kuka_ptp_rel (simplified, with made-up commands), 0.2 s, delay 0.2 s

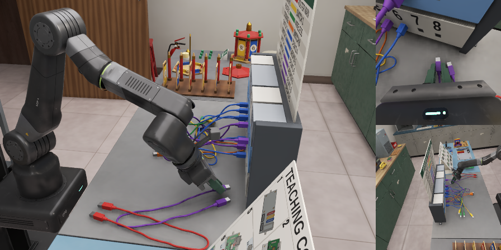R joints 18 36 70 34 49 -59, 678 -159 31, 56 26 -79, 42 -91 0, 13. Torso joints 253. Base. Camera 699 -854 591, -13 87 -48, 99 14 0

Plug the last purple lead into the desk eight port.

PTP_REL {A1 -3.90, A2 -1.45, A3 1.72, A4 -10.59, A5 -4.43, A6 18.37}
GRIP(0.0)
